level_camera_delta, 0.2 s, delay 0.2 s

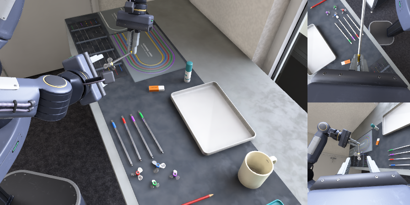R -129 472 533, 27 43 86, 36 78 -50, 50. L -67 561 730, -13 91 -40, -95 0 31, 7. Camera 777, 1 75 66, 100 -1 0

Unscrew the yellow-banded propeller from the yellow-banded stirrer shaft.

R504509517500501500500 L500500500500500500493
